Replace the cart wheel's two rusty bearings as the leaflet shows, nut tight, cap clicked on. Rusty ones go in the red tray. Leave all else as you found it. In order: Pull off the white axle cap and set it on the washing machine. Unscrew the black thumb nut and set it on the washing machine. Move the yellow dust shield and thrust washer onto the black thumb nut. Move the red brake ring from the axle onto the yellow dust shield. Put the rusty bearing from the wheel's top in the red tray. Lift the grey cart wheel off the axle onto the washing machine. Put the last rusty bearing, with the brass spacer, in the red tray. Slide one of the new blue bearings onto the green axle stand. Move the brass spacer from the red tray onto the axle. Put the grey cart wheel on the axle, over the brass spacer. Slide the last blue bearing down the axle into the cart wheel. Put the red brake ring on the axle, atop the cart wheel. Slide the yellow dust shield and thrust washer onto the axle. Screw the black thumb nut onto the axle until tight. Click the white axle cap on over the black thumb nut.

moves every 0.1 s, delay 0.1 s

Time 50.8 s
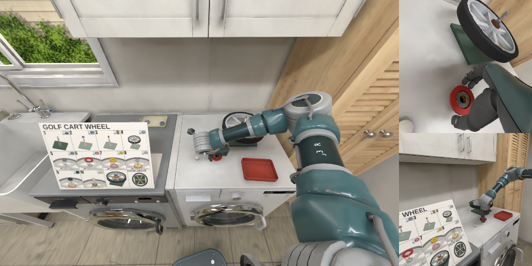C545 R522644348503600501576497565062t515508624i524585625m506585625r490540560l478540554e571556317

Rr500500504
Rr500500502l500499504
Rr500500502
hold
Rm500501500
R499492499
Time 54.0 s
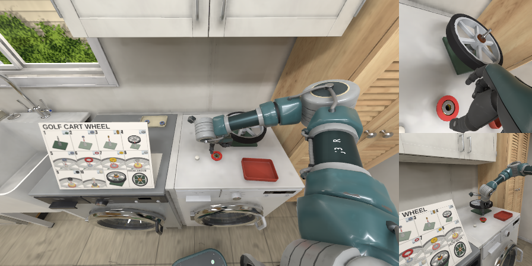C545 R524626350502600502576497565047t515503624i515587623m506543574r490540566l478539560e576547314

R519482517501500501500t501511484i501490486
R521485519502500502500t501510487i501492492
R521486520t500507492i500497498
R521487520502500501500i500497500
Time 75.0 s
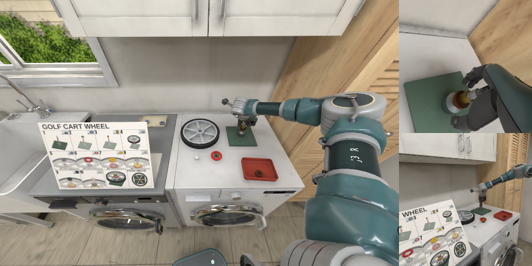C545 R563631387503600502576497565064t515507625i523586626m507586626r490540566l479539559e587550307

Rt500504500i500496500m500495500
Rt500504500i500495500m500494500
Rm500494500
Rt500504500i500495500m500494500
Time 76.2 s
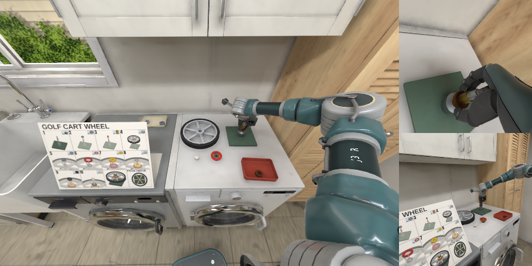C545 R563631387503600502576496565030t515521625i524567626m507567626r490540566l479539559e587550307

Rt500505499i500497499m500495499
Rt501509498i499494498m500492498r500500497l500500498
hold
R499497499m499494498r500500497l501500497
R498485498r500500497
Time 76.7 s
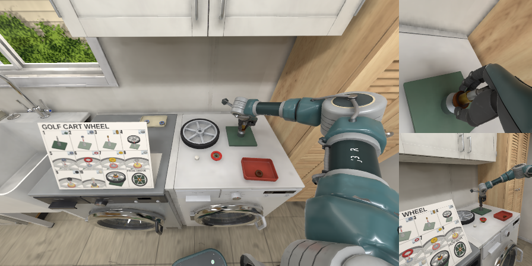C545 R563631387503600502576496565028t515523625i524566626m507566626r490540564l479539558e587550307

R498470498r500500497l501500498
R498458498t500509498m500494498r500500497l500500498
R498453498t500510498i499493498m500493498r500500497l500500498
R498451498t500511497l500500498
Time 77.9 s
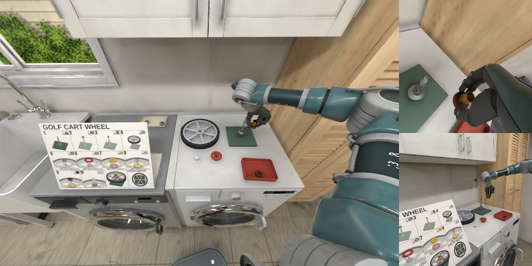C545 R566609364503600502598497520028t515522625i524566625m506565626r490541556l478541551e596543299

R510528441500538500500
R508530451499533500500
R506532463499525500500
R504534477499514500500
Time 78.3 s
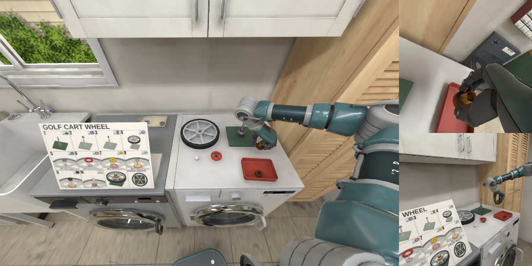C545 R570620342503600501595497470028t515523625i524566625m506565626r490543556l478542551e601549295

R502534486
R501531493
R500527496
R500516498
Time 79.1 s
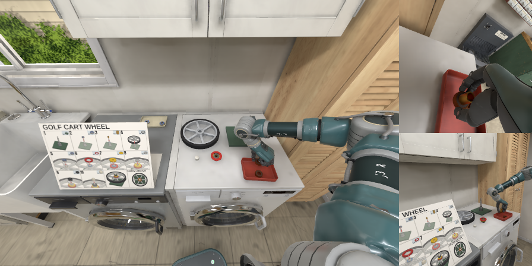C545 R572638335503600500591497459028t515522625i524566625m506565626r490543556l478542551e600555296

R499518499e496503505
R499522499500501500500e494506506
R500519499e496506505
R500511499
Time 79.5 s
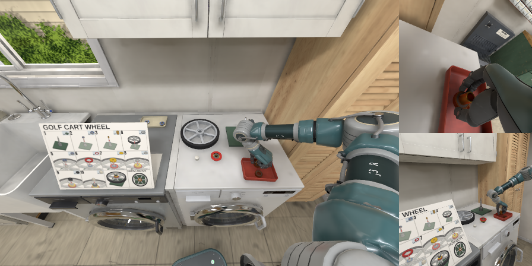C545 R572644335503600499591497459028t515522625i524566625m506565626r490543556l478542551e598556298

hold
hold
Rt500509498i499496499m500496498
Rt500503500i500499500m500499500
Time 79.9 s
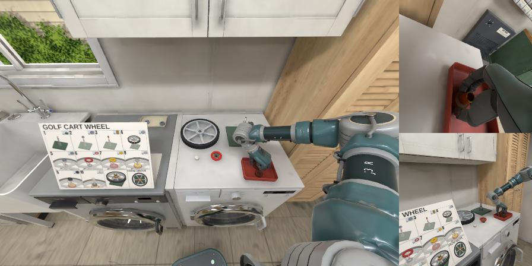C545 R572647335503600500591497458028t515523625i524566625m506565626r490543556l478542551e598557299

Rt500499500i500501500m500501500
Rt500499500i500501500m500501500
Rt500498500i500502500m500502500
Rt500498500i500502500m500502500
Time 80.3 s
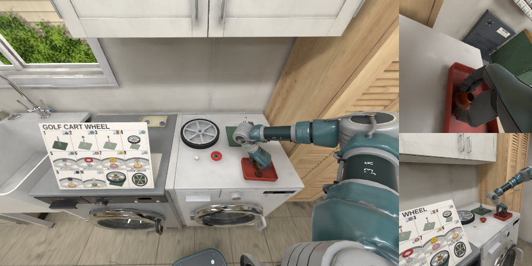C545 R572647335503600500591497458031t515521625i524567626m506567626r490543556l478542551e598557299

Rt500495500i500506500m500507500r500499501l500499501
Ri500506500m500507500r500499502l501498503
Rt500498500r500498506l501498505
Rm500502499r500499504l500499504
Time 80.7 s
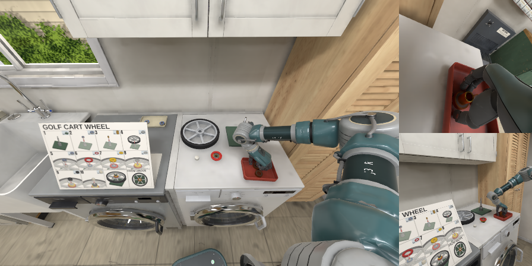C545 R572647335503600500591497458042t515517625i524573626m506574626r490542558l479540553e598557299

Rr500499507
Rl500500502
R499497499r500499503
R499485499r500500501l501500502
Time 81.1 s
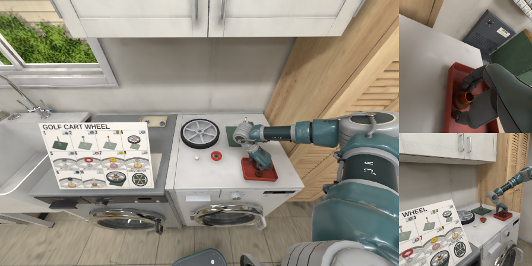C545 R572647335503600500591497458043t515517625i524574626m506575625r490540565l478539557e598557299

R499472499t500501500r500500501
R498461500t500502500l500500502
R495456503500498500500
R488456513500491500500l500500501
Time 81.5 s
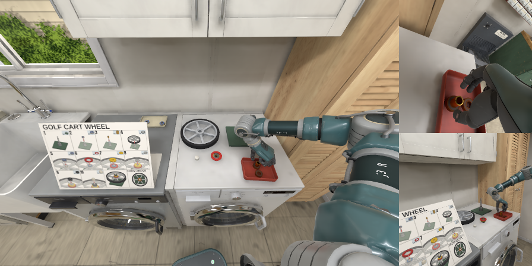C545 R571635336503600500591497458042t515518625i524574626m506575625r490540566l478539559e600554297

R481460524500483500500
R472467536500474499500e481482517
R467471544500469499500
R464474549500467499500
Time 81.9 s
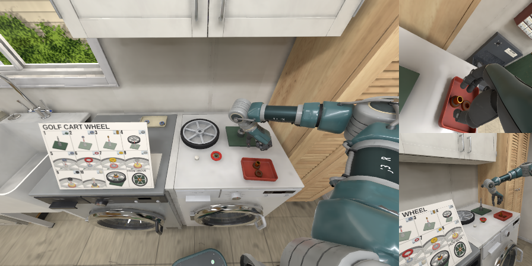C545 R563620347503600500599497485041t515518625i524574626m506575625r490540566l478539559e597548299

R465475548500468500500
R466476546500469500500
R469477543501471500500
R475482534501476500500
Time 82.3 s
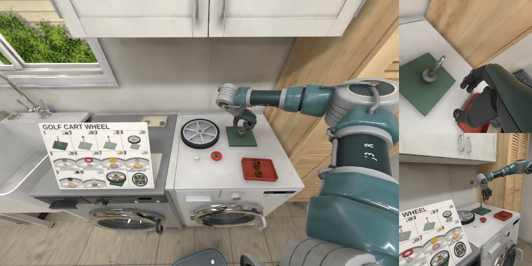C545 R550610367503600500596497528041t515518625i524574626m506575625r490540566l478539559e586543307

R482487524501483500500
R490493512501491500500
hold
hold
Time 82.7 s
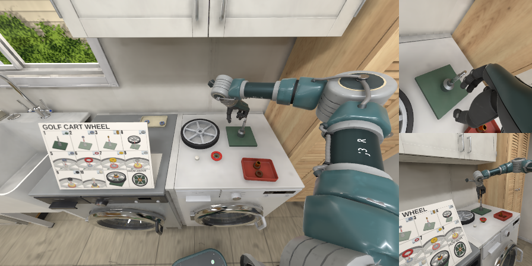C545 R543605376503600501588497548041t515518625i524574626m506575625r490540566l478539559e582540310

hold
R499500498500500500500
B501501501
B504506510
R499499499 B509515527
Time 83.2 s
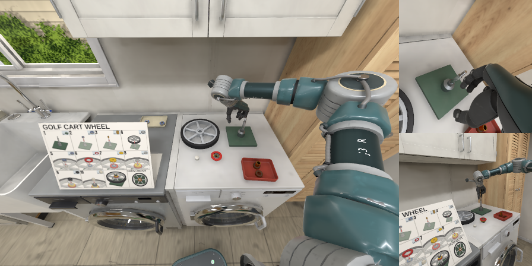C545 R543606375503600502588497548041t515518625i524574626m506575625r490540566l478539559e581540310

B514525546
B518532559
B520534563
B519531558
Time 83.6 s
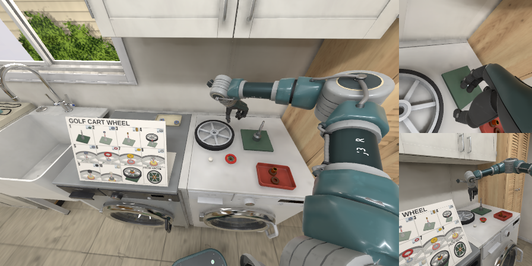C545 R542606376503600502588497548041t515518625i524574626m506575625r490540566l478539559e580540310

B514524545
B508514526
B504506513
B507507517
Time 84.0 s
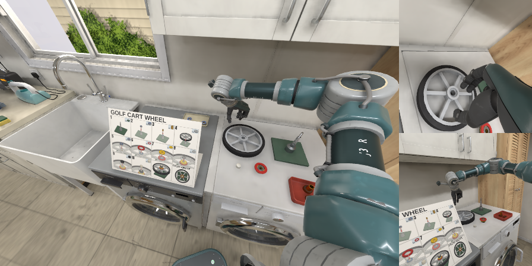C545 R544605375503600502588496548041t515518625i524574626m506575625r490540566l478539559e584540308

B514515535
B521524554
B525529564
B526529563
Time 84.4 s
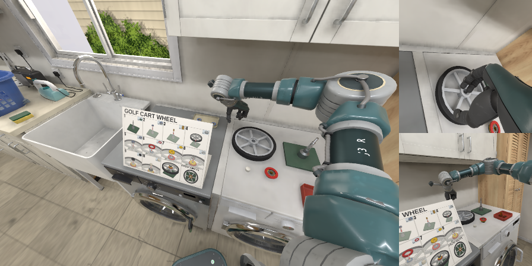C545 R542606376502600502588497548041t515519625i524574626m506575625r490540566l478539560e579540311

B522524553
B515516536
B506507516
hold
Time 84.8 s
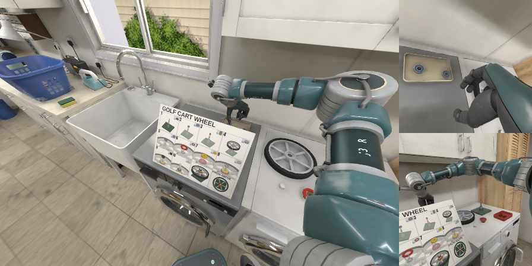C545 R544606375503600501588496548041t515519625i524574626m506575625r490540566l478539560e583540308

hold
hold
hold
hold
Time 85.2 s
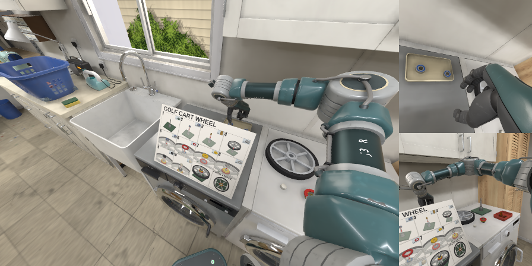C545 R544605375503600502588497548041t515519625i524574626m506575625r490540566l478539560e581540310

hold
hold
hold
R508505505
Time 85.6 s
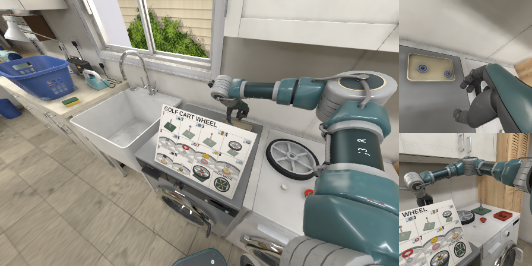C545 R543606375503600502588497548041t515519625i524574626m506575625r490540566l478539560e582540310

R517512514
R528520522
R534524527500501500500
R539526531
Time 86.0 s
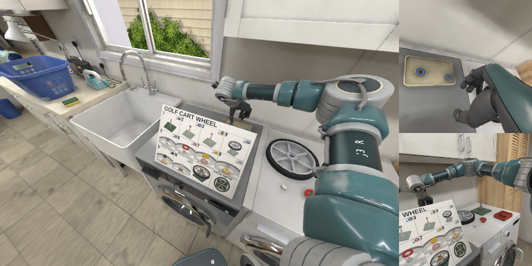C545 R550610381503600501588497548041t515519625i524574626m506575625r490540566l478539560e582543310

R540527532
R538527530
R534528526501501500500
R524528519
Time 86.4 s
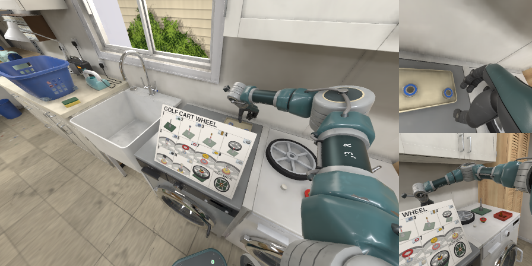C545 R566622394503600501588497547041t515519625i524574626m506575625r490540566l478539560e581549311

R514529511
R506527505
R502523501
R500513499
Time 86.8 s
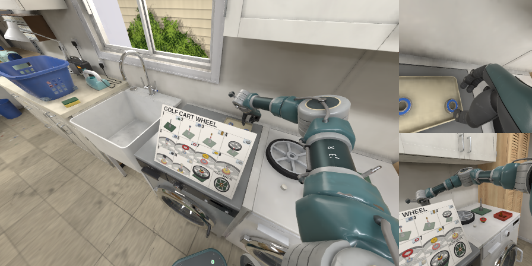C545 R573633400503600501589497546041t515519625i524574626m506575625r490540566l478539560e578556313

hold
hold
hold
R498510498500496500500
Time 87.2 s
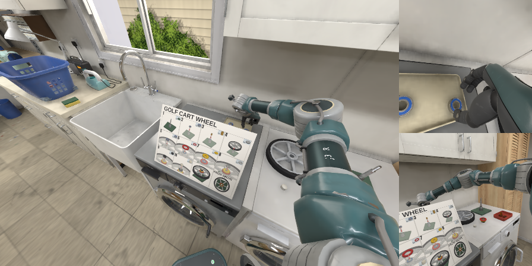C545 R574637400503600501589497546041t515519625i524574626m506575625r490540566l478539560e577558314

R498521498500493500500
R499527497500494500500
R499523498
R499514498
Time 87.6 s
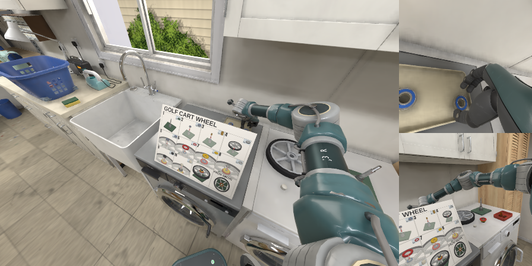C545 R573644400503600501586497552041t515519625i524574626m506575625r490540566l478539560e577561314

hold
Rt501501500
hold
Rt500503500i500496500m500498500
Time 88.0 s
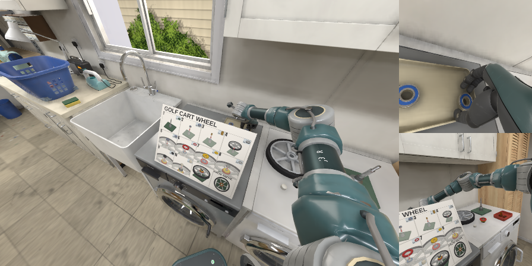C545 R573647400502600502585497552041t515519624i524574626m506575625r490540566l478539560e576563314

R501502495t500505500i500494500m500496500
R503500492i500494500m500496500
R504500492t500505500i500494500m500496500
Rt499505500i500494500m500495500
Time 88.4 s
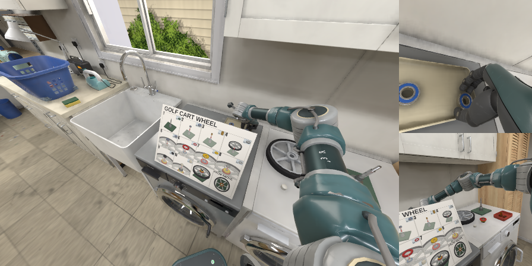C545 R574647398502600502585498552032t516522625i524568626m506571625r490540566l478539560e578563314

R500500497500500499500t499505500i500494500
Rt499500500i500494500m501500500
Ri500494500
Rt499505499i500498499m500498499
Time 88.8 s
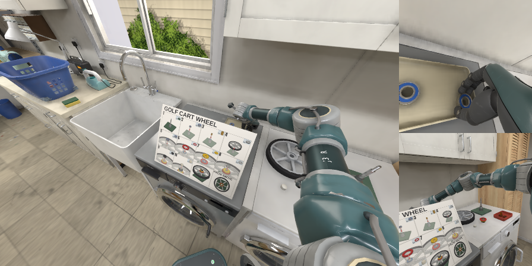C545 R574647398502600502585497552027t516524625i524561626m506569626r490540566l478539560e579562313

Rt500509498i499498499m500495499r500500498l501500498
R499499498t500512498i499498499m500494499r500500497
R500489498t500510498r500500497l501500497
R499476499r500500497
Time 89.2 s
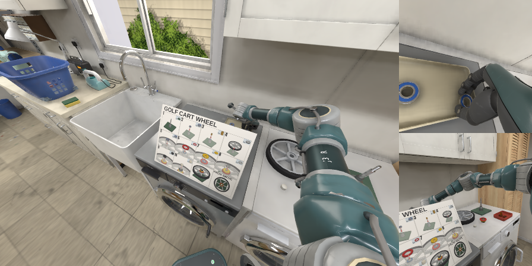C545 R574647398503600501585497552022t516527624i523559625m507568626r490540564l479539558e579562313

R499464499t499505499r500500497l500500498e506481498
R497459497m499494498r500500497l500500498
R495457495i500499500r500500497l500500498
R492457493r500501498l500501498
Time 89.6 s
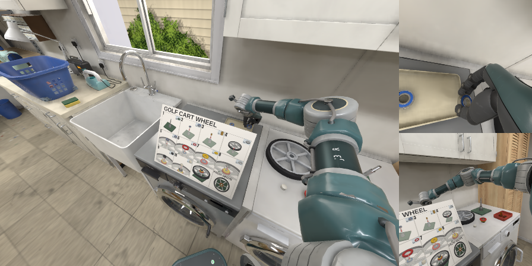C545 R574633398503600502585497552021t516527624i523558625m506568626r490540561l479539555e581556311

R488456489500496500500
R484455485500493500500
R481457481499491500500
R479461480499492500500t500506499m500494498r500501499l500501499
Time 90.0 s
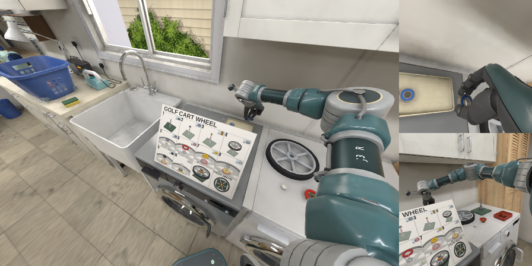C545 R569615393503600502582497557021t516527624i523558625m506568626r490541559l479540553e587548307

R481470483499493500500t500507498i500499499
R486478487500495500500t500508498m500493497r500501498l500501499
R492488492t500509498i500498499m500492497l500501499
Rt499506499i500499500m500493498l500500499
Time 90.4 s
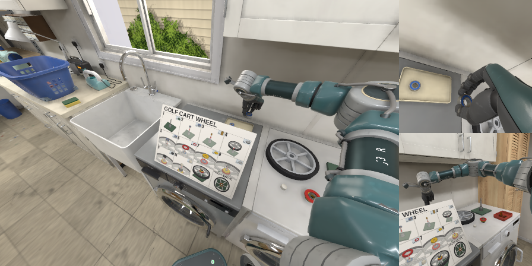C545 R562604387502600502576497565020t516527624i523557624m506568625r490542558l478541552e591543304

hold
Ri500501501r499500501l501499501
Ri500501500m500494498
Rt499505499m500495499
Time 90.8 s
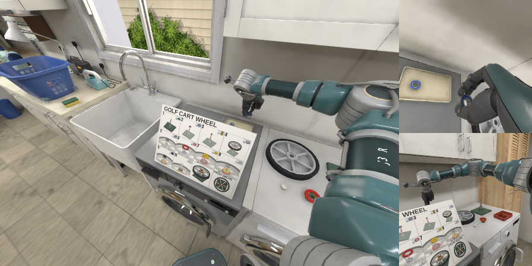C545 R562604387502600502576497565021t516527625i524557625m506568626r490542558l479541552e591542303

R500505502r500500501l500500501
R502514509r500500502l500500502
R504526517500502499500m500495498
R506535523
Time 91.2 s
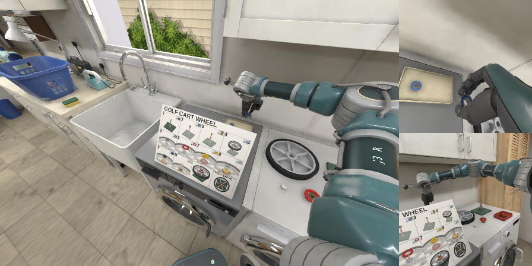C545 R563608390502600502576497564021t515527625i523558625m506568626r490542559l478541554e590543305

R507541527500503500500
R508543528501503500500t500506499i500499500m500494498
R507541526501503500500t500507499r500500499l501500499
R506537520501502500500t500508498i500498500r500500498
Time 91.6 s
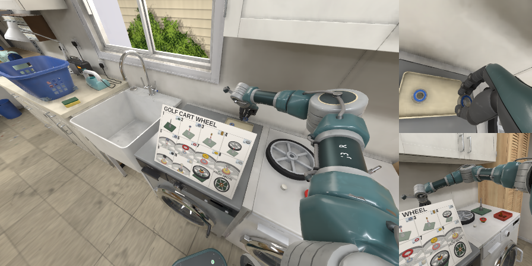C545 R566625401503600501579497561021t515527625i524557625m506568626r490542560l478541554e581551311

R504531514501502500500t500509498m500493498l500500498
R503525508r500501498
R502521504m500492497r500501498l500501498
R501520502i499499499r500501498
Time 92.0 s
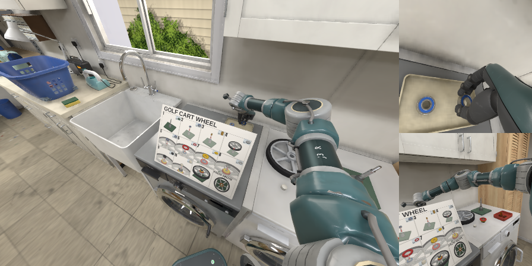C545 R568637407503600501580497559020t516527625i524556625m507568626r490542558l478541552e573559316

R500520500t500506499i499500500m499493498r500500499
R499519499l501500501
R499514498r500499501
R499506499m500494498l500499501
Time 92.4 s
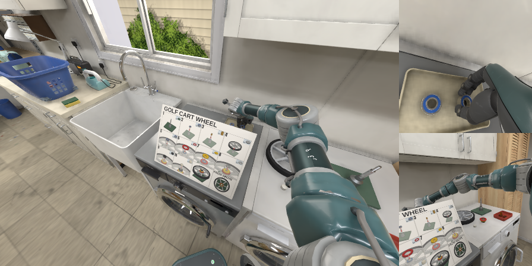C545 R568646407503600501580497559020t516527625i523557625m506568626r490543557l479542552e569565317

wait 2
Rt499505499m500496498
Rt500502500m500498500
Rt500499500i500501500m500501500
R500499498t500499500i500502500m500501500
Rt500498500i500503500m500502500
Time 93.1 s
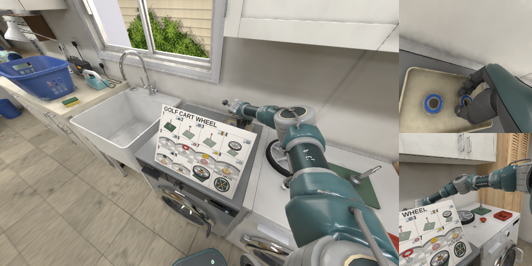C545 R568647408503600501580497559023t516526625i523557625m506569626r490542558l478541552e568566317

Rt500497500i500503500m500502500
Rt500494500i500507501m500505500r500500501l500500501
Rt500489499i500516500m500509499r500499504l501499504
Rt499489499i501514500m500506499l500500503
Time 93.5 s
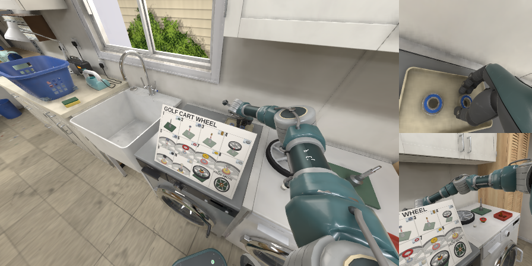C545 R568647408503600501580497559032t516522625i523564625m506573626r490542558l478541553e569566317

Rm500502500r500500504l500500503
R499499498t500501500m500499500r500501503l500500502
Rt500504500i500501500r500500502
Rr500500502l500500502
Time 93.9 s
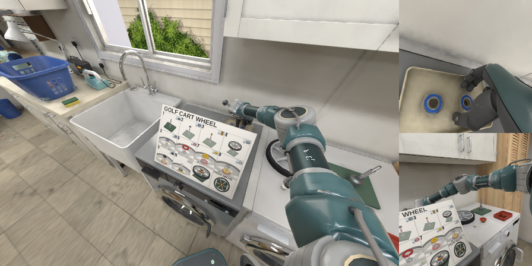C545 R568647407503600501580497559046t515515624i524576625m506577625r490542564l478540557e569566317

hold
Rr500499501l501500501
Rr500499501
Rl501499501
Rt500502500i500498500m500498500r500500501
R501499495t500504500l500499500
R503500493t500502500i500499500e503497499
R504501492t500503500i500499500m500499500
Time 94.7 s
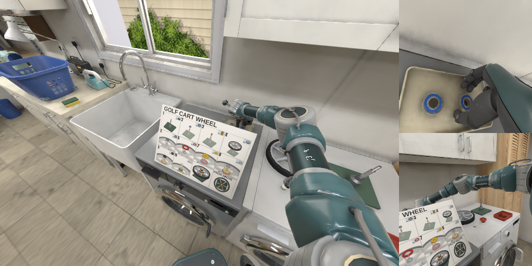C545 R568647407503600501580497559041t515518624i524574625m506575625r490540566l479539559e569566317

R504502492t499500500i500500501
Ri500501500l500500501
Rt498498501i500501500
R500502498
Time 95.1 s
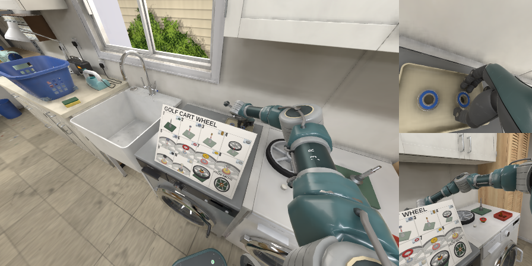C545 R570647405503600502581497559039t516521624i524574626m506574625r490541566l479539559e572564316

hold
Rt498502500i500497500m500497500
R500501497t498505500i500495500m500495500
R500500496t499505500i500495500m500495500
Rt499505500i500495500m500495500
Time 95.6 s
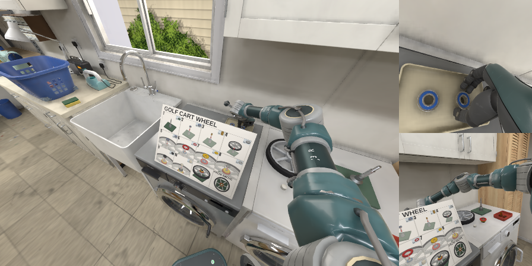C545 R570647405502600502580497559035t516521625i524572625m506571625r490541566l478539560e572564316

R500500497t499500500i500495500m501500500
Ri500495500
Ri500497500
Rt500507498m499496499l501500499
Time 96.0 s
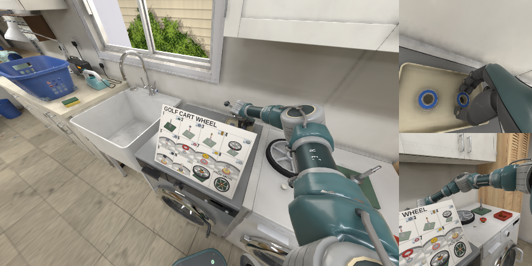C545 R570647405503600502580497559031t516523625i524567626m507570626r490541566l478539560e572564316

Rt500512498i499497499m499494499r500500497l501500497
Rt500514497i499495498m499493498
R500497498m500494498r500500497l501500497
R500488498i499494498r500500497l501500497
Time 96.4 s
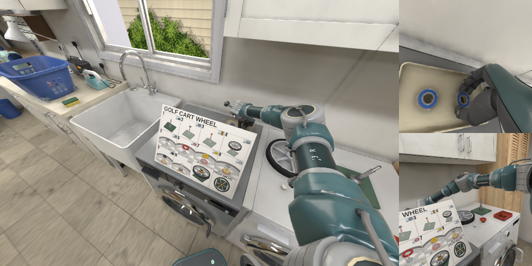C545 R570647405503600502580497559028t516525624i524567626m506569625r490541564l479539558e572564316

R499475498r500500497
R498463498m500494498r500500497l500500498
R497458497t501513497r500500497l500500498
R497457494
